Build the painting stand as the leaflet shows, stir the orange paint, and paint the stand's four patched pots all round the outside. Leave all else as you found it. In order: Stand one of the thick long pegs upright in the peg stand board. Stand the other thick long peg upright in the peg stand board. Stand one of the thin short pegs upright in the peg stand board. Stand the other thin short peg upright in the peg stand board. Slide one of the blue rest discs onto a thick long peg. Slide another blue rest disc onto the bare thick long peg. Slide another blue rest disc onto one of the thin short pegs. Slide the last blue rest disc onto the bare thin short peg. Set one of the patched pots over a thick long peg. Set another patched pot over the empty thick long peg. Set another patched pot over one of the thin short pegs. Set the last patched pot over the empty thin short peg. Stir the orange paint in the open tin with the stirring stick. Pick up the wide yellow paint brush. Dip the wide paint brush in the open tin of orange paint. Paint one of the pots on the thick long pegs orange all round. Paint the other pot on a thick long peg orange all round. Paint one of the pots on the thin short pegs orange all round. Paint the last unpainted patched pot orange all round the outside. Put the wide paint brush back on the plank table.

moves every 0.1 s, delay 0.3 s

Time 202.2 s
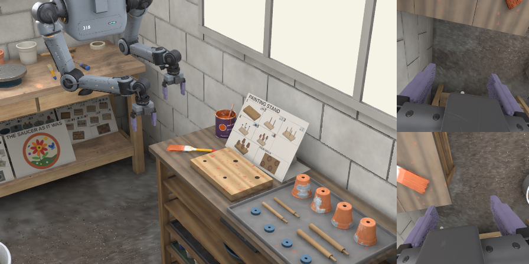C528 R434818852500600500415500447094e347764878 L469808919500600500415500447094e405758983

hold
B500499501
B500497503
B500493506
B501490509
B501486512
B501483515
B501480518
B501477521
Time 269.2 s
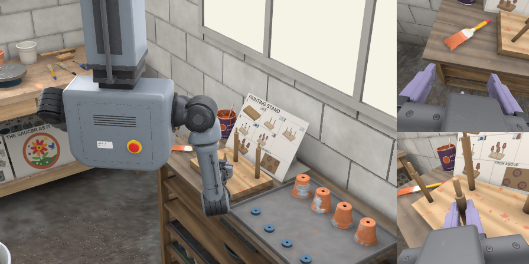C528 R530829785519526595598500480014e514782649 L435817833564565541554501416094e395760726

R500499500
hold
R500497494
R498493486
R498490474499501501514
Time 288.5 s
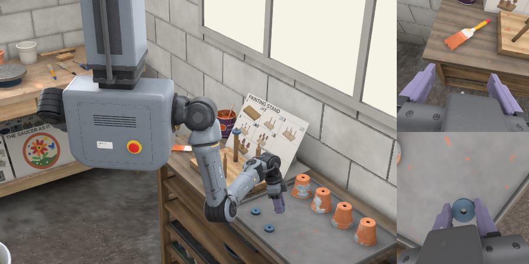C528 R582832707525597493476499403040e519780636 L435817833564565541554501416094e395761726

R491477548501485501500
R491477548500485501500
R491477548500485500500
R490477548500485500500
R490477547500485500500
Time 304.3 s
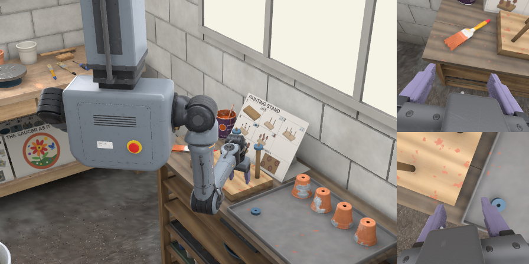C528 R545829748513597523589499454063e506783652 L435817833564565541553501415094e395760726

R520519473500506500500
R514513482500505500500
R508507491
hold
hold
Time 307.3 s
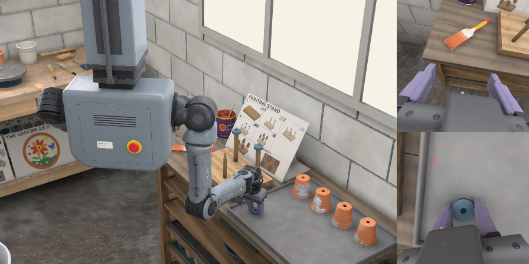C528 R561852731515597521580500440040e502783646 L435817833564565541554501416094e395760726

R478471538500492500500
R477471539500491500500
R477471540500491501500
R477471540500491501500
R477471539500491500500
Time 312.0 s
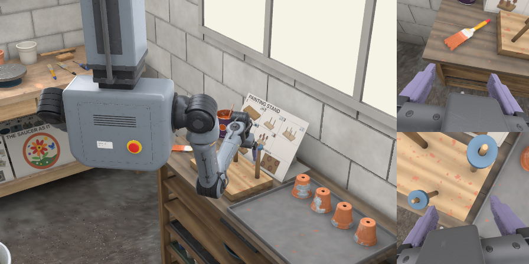C528 R552811768512596526591499459094e511781672 L435817833564565541553501416094e395760726

R542508468501510499500
R542508468501510499500
R542507468501511498500
R542507468500511498500
R543507468500511498500
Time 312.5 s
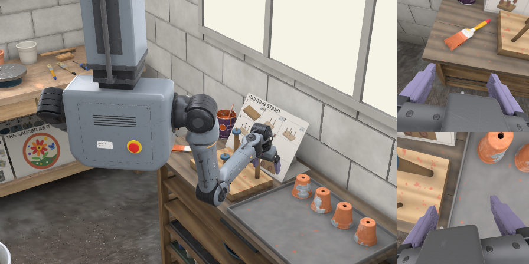C528 R575815749519595525581499442094e512782664 L435817833564565541553501416094e395760726

R543507469501511498500
R542507468501510498500
R541507468501510498500
R542506468501511498500
R543506468501511498500
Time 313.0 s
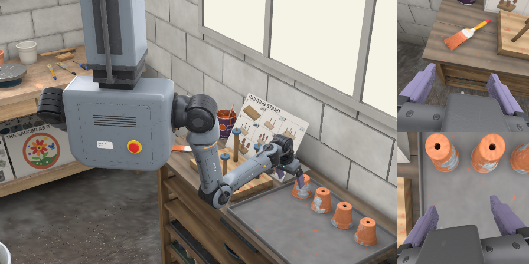C528 R599819731527594522568498426094e515782662 L435817833564565541554501416094e395760726

R543506468502511498500
R542506468502511498500
R542505468501511498500
R543504468501511497500
R543504468501511497500
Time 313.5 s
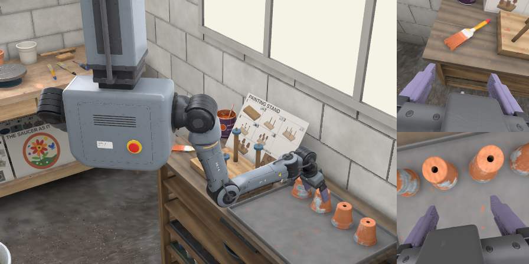C528 R622823713534592518551498414094e523780662 L435817833564565541554501416094e395760726

R542504468502511498500
R541503469502510497500
R538502471502510497500
R530501477501508498500
R522500484501506498500
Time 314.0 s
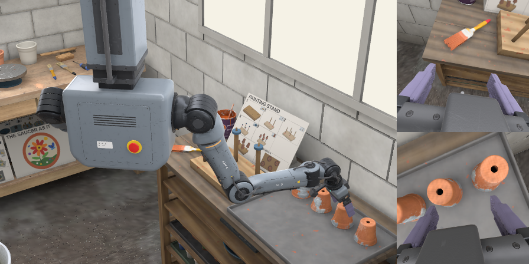C528 R646826694541590513532499405094e536776662 L435817833564565541554501416094e395760726

R511500492
hold
hold
hold
hold
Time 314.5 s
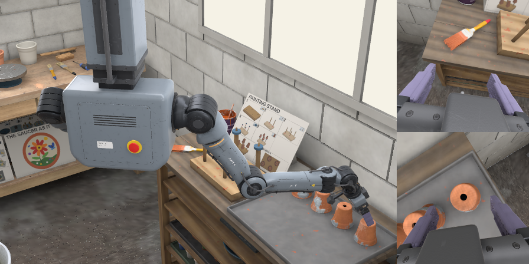C528 R660827683546588510519501402094e546771661 L435817833564565541554501416094e395760726

R505509500
R510518501499500500500
R511522502
R510523502
R505522501
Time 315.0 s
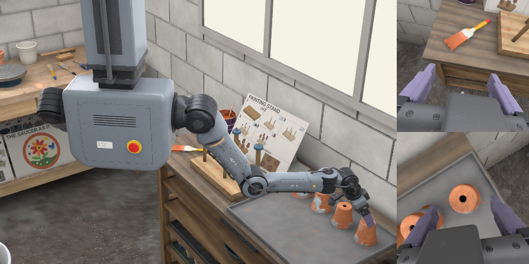C528 R662830683546588509519500402094e547770661 L435817833564565541554501416094e395760726

R502518500
R500511500
hold
hold
R499500500500500500460
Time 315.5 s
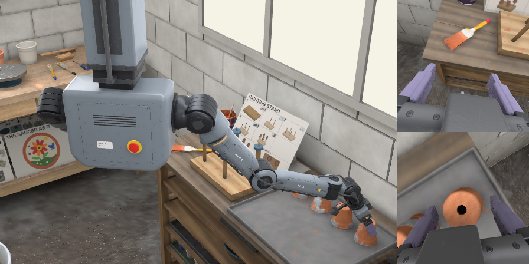C528 R665841684546589509519500402094e555764662 L435817833564565541554501416094e395760726

R500500500500500500460
R500500500500500500460
hold
R500501500500500500460
R500500500500500500460
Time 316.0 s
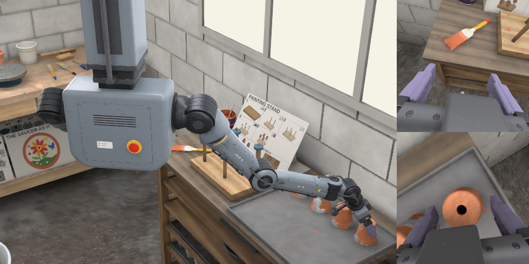C528 R665841684546588509519500402093e555764662 L435817833564565541554501416094e395760726

R500500500500500500490
R500500500500500500490
R500500500500500500490
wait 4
R500489500
R499476500
R497463501500497498500
R492454504501493497500
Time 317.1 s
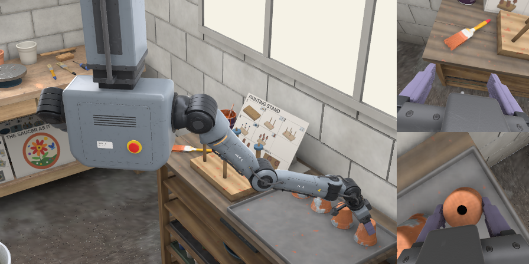C528 R665841684546588509519500402065e555764662 L435817833564565541554501416094e395760726

R486452509501491497500
R483453516501490497500
R479458523501490498500
R477462529502490498500
R475466534502489498500
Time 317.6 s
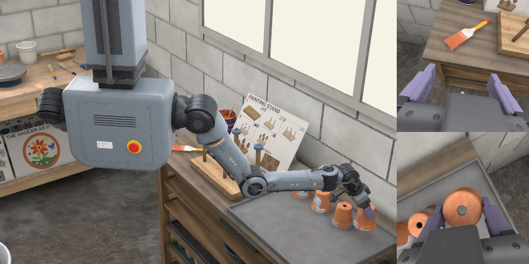C528 R661821686548587514528500404065e546771661 L435817833564565541554501416094e395760726

R473470537501490498500
R472475540501491498500
R472479541501491499500
R471481543501491499500
R471483543501491499500
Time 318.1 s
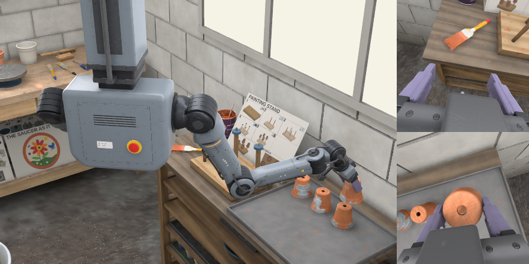C528 R648801702548584525545500411065e536775668 L435817833564565541554501416094e395760726

R470486543501491499500
R470488544501492500500
R470489544501492500500
R470490544501492500500
R470493543501493500500
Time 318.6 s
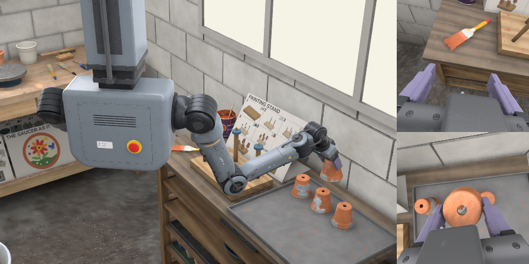C528 R632791725545583533560500420065e529776674 L435817833564565541554501416094e395760726

R470493543501493499500
R469494543501492499500
R469495543500492500500
R468496543500493501500
R468496542500493500500
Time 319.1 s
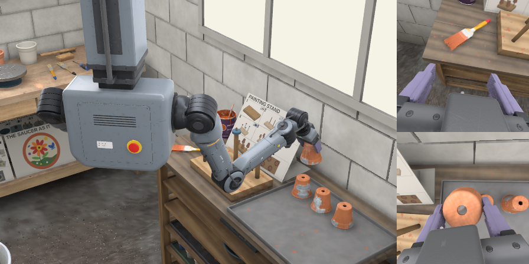C528 R615786750540582540570501429065e527776678 L435817833564565541554501416094e395760726

R467497542500493500500
R467497541500493500500
R466498541500492500500
R466499540500492501500
R464499540499492501500
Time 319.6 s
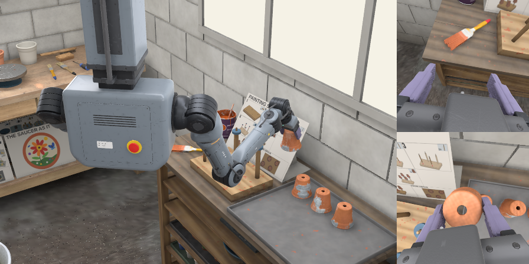C528 R598784774534583545580501439065e527773684 L435817833564565541554501416094e395760726

R463499539499492500500
R463500537499492500500
R462500536499492501500
R459499535498492501500
R458499532497491501500
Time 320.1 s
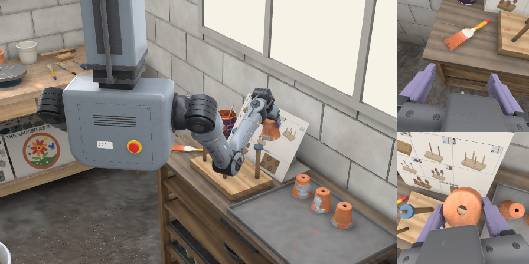C528 R579784797526584548588500452065e527768694 L435817833564565541554501416094e395760726

R457500527497490501500
R458499522496491501500
R465499515496493501500
R475498509498494501500
R487499503
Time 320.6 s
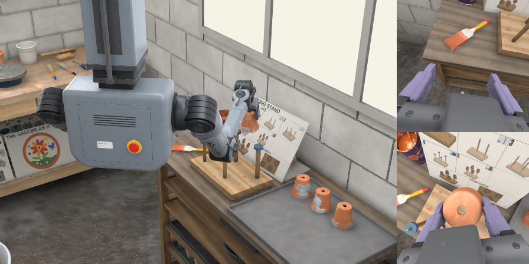C528 R556785816517586548595500467065e522761706 L435817833564565541554501416094e395760726

hold
hold
hold
R501508500499500500500
R501517500
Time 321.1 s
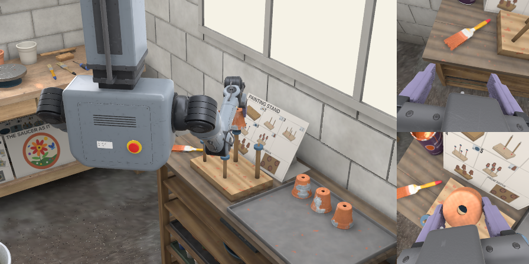C528 R544784820512588545597500475065e519759710 L435817833564565541554501416094e395760726

R501524500
R500528500
R500530500
R500528499
R500522499
